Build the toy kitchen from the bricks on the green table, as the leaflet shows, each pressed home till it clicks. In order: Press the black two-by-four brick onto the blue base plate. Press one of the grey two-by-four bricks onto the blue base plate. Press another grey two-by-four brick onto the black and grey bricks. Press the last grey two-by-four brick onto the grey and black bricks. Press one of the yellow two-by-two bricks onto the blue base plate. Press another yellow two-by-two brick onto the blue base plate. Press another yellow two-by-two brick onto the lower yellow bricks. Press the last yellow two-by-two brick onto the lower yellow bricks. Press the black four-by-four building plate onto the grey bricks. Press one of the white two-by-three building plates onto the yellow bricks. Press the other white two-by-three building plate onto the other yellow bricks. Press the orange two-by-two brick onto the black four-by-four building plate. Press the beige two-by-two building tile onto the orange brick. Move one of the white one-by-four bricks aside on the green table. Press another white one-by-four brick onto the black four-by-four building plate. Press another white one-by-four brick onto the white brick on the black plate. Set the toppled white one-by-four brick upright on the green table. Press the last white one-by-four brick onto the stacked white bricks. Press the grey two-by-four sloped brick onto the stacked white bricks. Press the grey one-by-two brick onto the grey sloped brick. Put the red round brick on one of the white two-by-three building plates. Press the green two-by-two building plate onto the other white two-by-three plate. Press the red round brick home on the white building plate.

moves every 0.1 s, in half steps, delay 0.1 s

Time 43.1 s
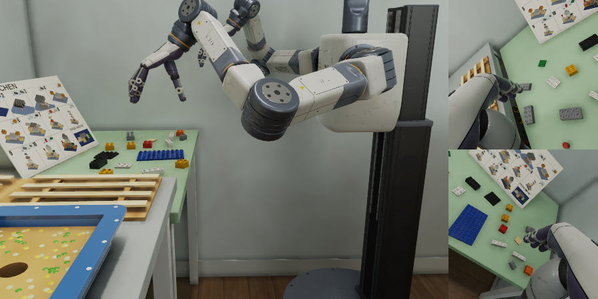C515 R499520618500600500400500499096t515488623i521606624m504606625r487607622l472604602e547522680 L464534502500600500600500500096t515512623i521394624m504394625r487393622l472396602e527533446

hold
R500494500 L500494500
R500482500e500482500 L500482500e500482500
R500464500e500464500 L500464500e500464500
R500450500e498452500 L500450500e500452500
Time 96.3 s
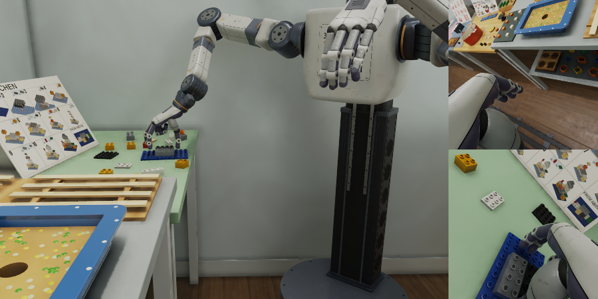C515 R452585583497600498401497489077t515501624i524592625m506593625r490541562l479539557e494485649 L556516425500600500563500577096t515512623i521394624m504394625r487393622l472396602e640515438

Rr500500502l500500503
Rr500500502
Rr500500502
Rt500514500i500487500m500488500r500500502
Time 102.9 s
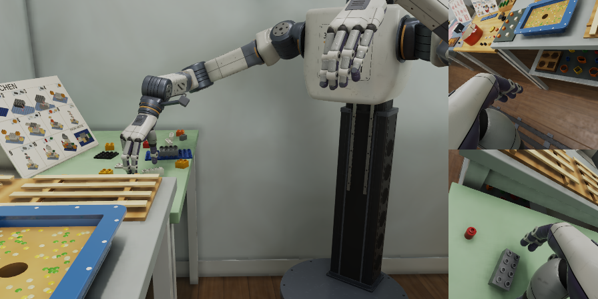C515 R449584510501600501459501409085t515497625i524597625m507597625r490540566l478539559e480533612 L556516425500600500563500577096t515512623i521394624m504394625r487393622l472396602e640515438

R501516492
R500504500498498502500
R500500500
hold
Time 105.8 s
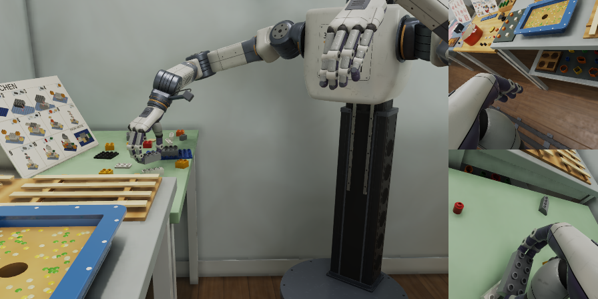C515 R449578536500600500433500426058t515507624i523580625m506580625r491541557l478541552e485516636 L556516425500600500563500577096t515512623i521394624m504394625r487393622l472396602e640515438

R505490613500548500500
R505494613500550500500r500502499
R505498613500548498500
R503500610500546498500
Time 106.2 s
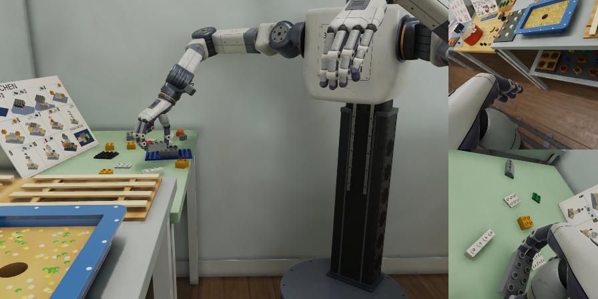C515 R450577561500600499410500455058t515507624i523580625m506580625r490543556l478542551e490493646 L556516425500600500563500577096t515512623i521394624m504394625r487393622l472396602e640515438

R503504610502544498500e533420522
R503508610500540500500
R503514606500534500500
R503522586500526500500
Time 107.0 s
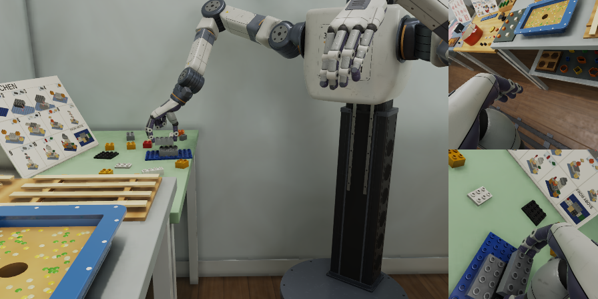C515 R451583590500600500401500489058t515507624i523580625m506580625r490543556l478542551e497478650 L556516425500600500563500577096t515512623i521394624m504394625r487393622l472396602e640515438

hold
hold
R508486501502498500500
R514478501
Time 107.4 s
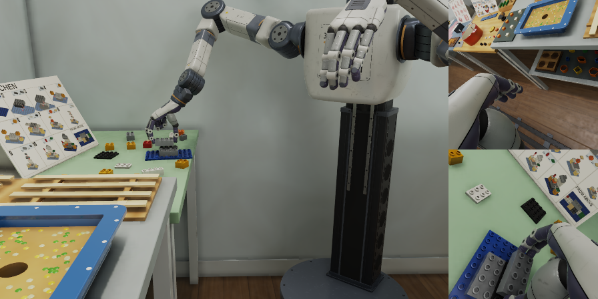C515 R451583590500600500401500490058t515507624i523580625m506580625r490543556l478542551e498477650 L556516425500600500563500577096t515512623i521394624m504394625r487393622l472396602e640515438

R518492501502496500500
R516516499
R508520501
hold
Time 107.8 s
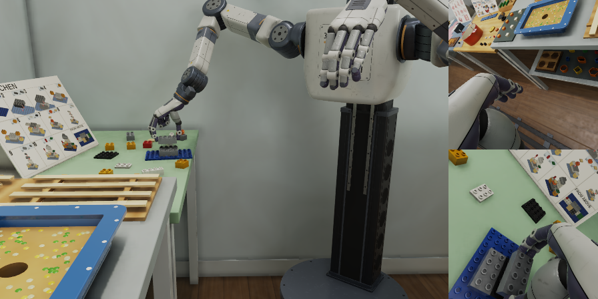C515 R454582591500600501401500488058t515507624i523580625m506580625r490543556l478542551e498477650 L556516425500600500563500577096t515512623i521394624m504394625r487393622l472396602e640515438

R500502500
hold
hold
R500504500
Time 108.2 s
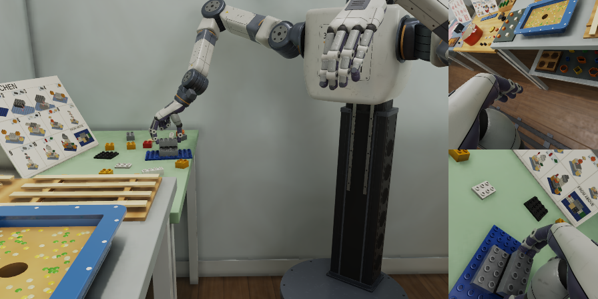C515 R454583591500600501401500488058t515507624i523580625m506580625r490543556l478542551e498477650 L556516425500600500563500577096t515512623i521394624m504394625r487393622l472396602e640515438

R500508500500498502500
R500508500
R500508500500500500500
hold
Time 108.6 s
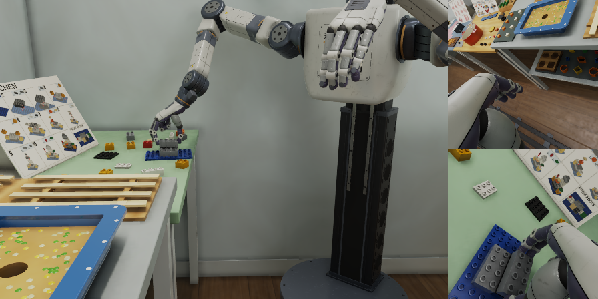C515 R454584591499600501401499487058t515507624i523580625m506580625r490543556l478542551e497479650 L556516425500600500563500577096t515512623i521394624m504394625r487393622l472396602e640515438

hold
hold
R500506500t503534495i499484498m499484496
R500510500t503540492i499481497m499481495
R500516500t504542491i499479496m500480494
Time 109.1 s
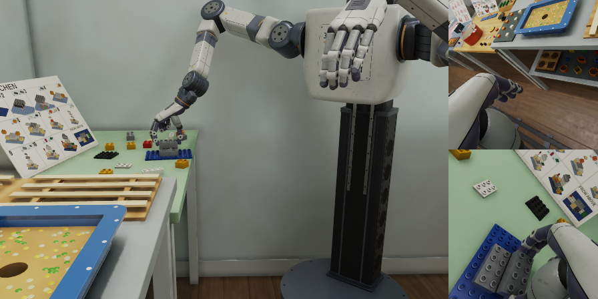C515 R454585591499600501401500487058t515507624i523579625m506580625r490543556l478542551e497479650 L556516425500600500563500577096t515512623i521394624m504394625r487393622l472396602e640515438

R500522502
R500526502
R500530500
R500532500
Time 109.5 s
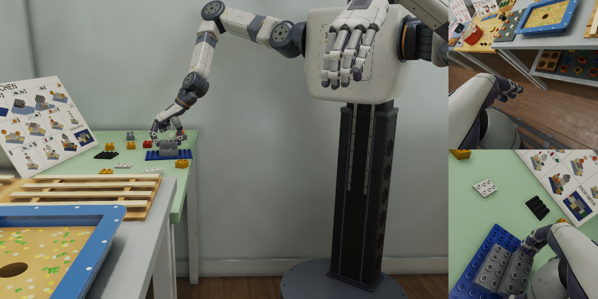C515 R454586591499600501401499487057t515507624i524579625m507579624r490543556l478542551e497480650 L557516425500600500563500577096t515512623i521394624m504394625r487393622l472396602e640515438

R502532500
R502532500
R502534500
hold
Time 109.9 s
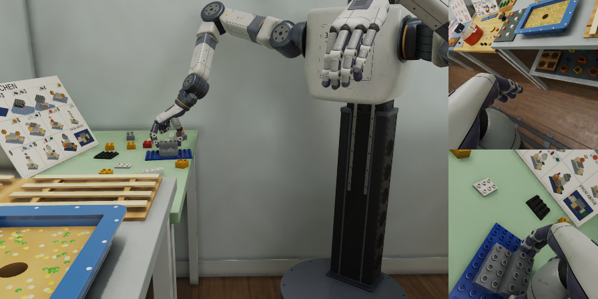C515 R454586591498600501401499487057t515506624i524578625m507578624r490543556l478542551e496481650 L557516425500600500563500577096t515512623i521394624m504394625r487393622l472396602e640515438

hold
R502532500
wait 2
R498506502500500498500t501522498i499490499m499491499
R502506502t500501500i500500501m500499500
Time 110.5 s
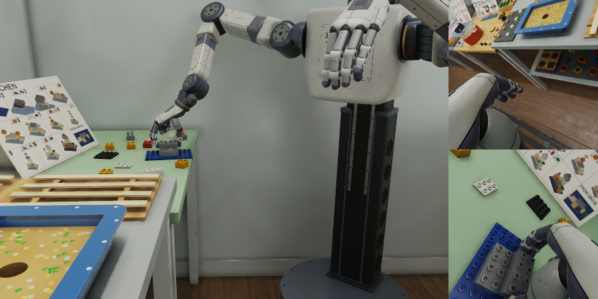C515 R454586591499600501401499487058t515505624i524578625m506579624r490543556l478542551e496481650 L557516425500600500563500577096t515512623i521394624m504394625r487393622l472396602e640515438

Rt500498500i500502500m500501500
Rt500497500i500504500m500504500
R504502500t500492500i500513500m500512501r500499502l500499501
R502494500t500488500i500518500m500519501r500497503l501497503
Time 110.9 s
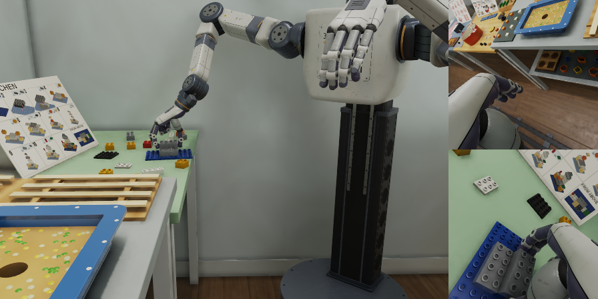C515 R455587591499600501401499487074t515498624i524588625m507587625r490542557l478541551e496481650 L556516425500600500563500577096t515512623i521394624m504394625r487393622l472396602e640515438

R496474506500502500500t500494500i500513500m500514501r500499505l500499504
R487456515500508500500t501500500m500506500r500499503l500499503
R467450540500522500500t500503500r500501505l500501504
R448456567500536500500t500502500r500499505l501499504
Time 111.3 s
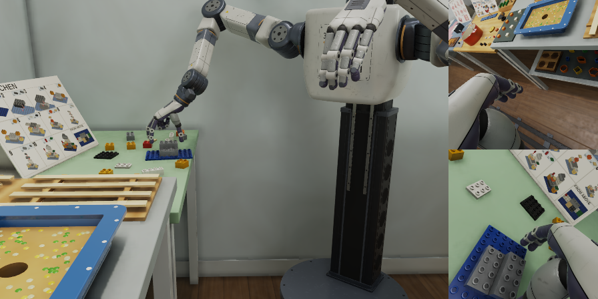C515 R452580594499600501400499494087t515495624i524597625m507597625r490541561l478540555e499475651 L556516425500600500563500577096t515512623i521394624m504394625r487393622l472396602e640515438

R434466586500550500500r500499505l501499504
R430476590500558500500
R432484588500560500500
R435488584500562500500
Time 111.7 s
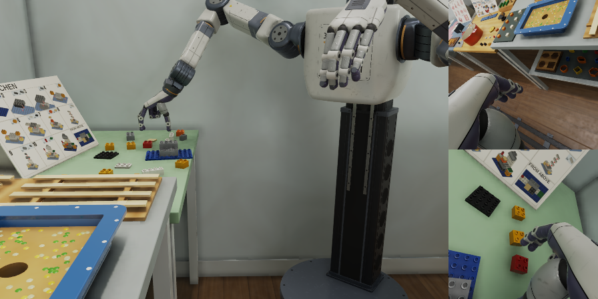C515 R437575614500600501407500536086t515496624i524597625m507597625r490540566l479539559e501471651 L556516425500600500563500577096t515512623i521394624m504394625r487393622l472396602e640515438

R437492582500562500500
R439496580500562500500
R437502582502564500500
R437504584502564500500
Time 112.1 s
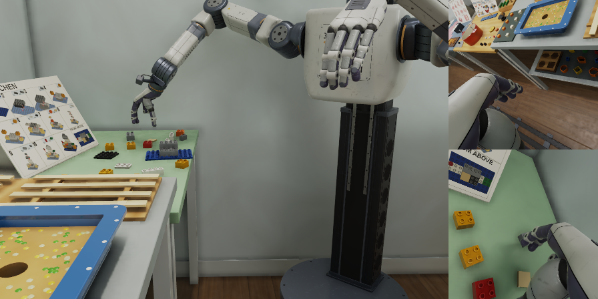C515 R425574628500600500427500568086t515496624i524597625m507597625r490540566l479539559e498476650 L556516425500600500563500577096t515512623i521394624m504394625r487393622l472396602e640515438

R434512586500562500500
R432518588500558500500
R437532582500552502500
R445544573502544502500
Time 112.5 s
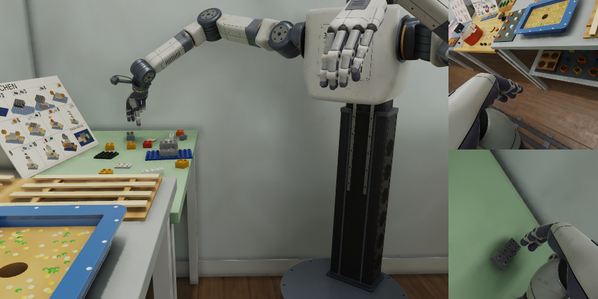C515 R411578647500600499464501593086t515496624i524597625m507597625r490540566l479539559e492490648 L556516425500600500563500577096t515512623i521394624m504394625r487393622l472396602e640515438

R465550548502530502500
R482548525502518500500
R494530508502508500500
hold
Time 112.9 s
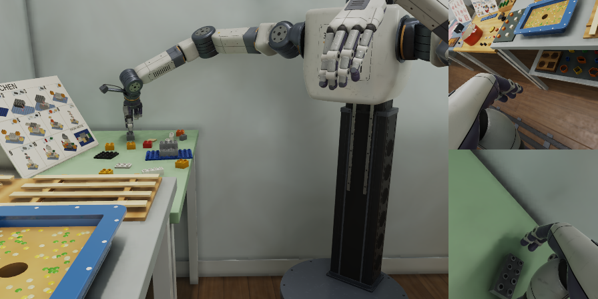C515 R407586652501600500475501597086t515496624i524597625m507597625r490540566l479539559e488503644 L556516425500600500563500577096t515512623i521394624m504394625r487393622l472396602e640515438

hold
hold
R500508498t500505500i500494500m500495500
R500518498
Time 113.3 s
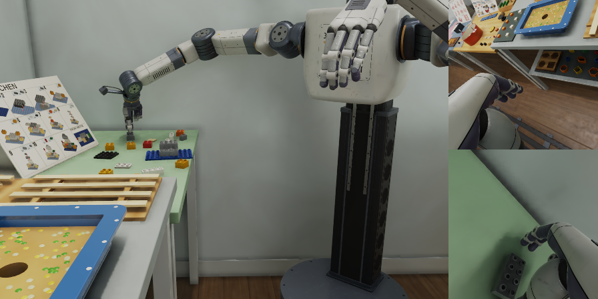C515 R407586651500600500475500597083t515498624i524596625m507596625r490540566l479539559e488504643 L556516425500600500563500577096t515512623i521394624m504394625r487393622l472396602e640515438

R500524498t500505500i500495500m500495500
R500522500t500505500i500494500m500495500
R500518500t500505500i500494500m500495500
R500512500t500505500i500494500m500495500
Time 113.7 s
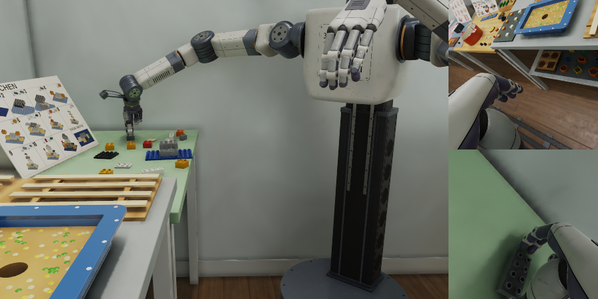C515 R407591651500600500475500597069t515504624i524587625m507589625r490540566l479539559e487507642 L556516425500600500563500577096t515512623i521394624m504394625r487393622l472396602e640515438

R500506500t500505500i500494500m500495500
Rt500504500i500495500m500495500
Rt499500500i500499500m500495500
Rt500499500m500495500
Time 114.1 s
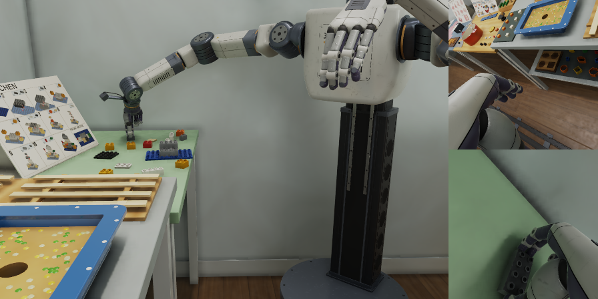C515 R407592651500600500475500597062t515506624i524583625m506583625r490540566l479539559e487507642 L556516425500600500563500577096t515512623i521394624m504394625r487393622l472396602e640515438

Rt500505500i499497500m500499500
Rt501515499i499493500m500496499r500500497l500501498
Rt501524498i499490499m500492498l501500497
Rt501523498i499489499m500490498r500500497l501500497
Rt501524497i499487499m499489498r500500497l501500498
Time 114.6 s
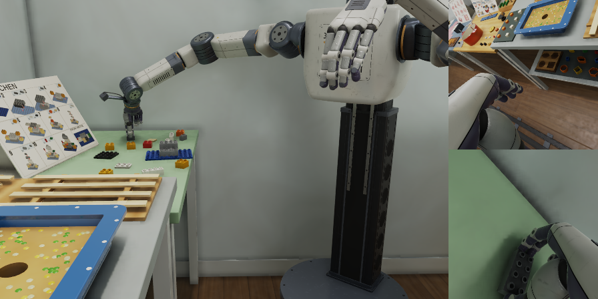C515 R407592651500600500475500597059t515509624i524582625m507583625r490540564l479539557e487507642 L556516425500600500563500577096t515512623i521394624m504394625r487393622l472396602e640515438

R502488498500498502500r500500497l500500498
R504466492500494500500t502523497r500500497l500500498
R515446477500486500500m500489498r500500497l500500498
R533438450500472500500
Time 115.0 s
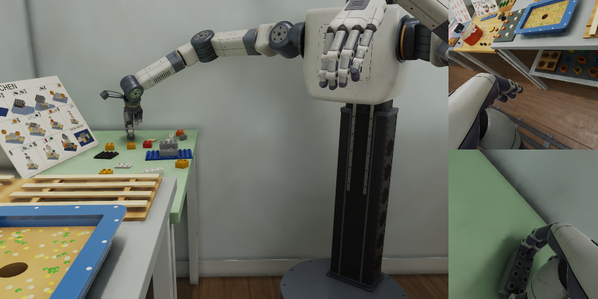C515 R408588650500600500472500596058t515509624i524582625m506583625r490540560l479539554e489501644 L556516425500600500563500577096t515512623i521394624m504394625r487393622l472396602e640515438

R549444429500462500500r500501497l500501498
R559456418500454500500
R562468412500448498500
R564476410498442498500r499501499l500501499
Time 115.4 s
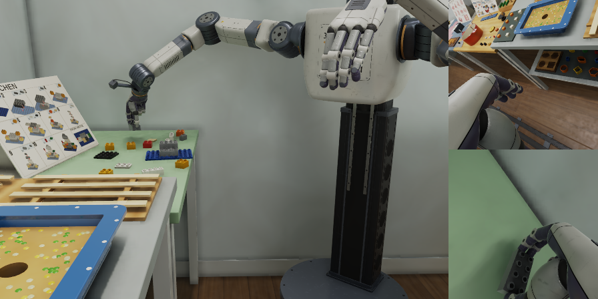C515 R418577636499600501447499585058t515509624i524582625m506583625r490541557l479540552e494483648 L556516425500600500563500577096t515512623i521394624m504394625r487393622l472396602e640515438

R562480410498438498500
R562484410498438498500
R562488410500438498500r500502499l500501499
R562490410500438500500
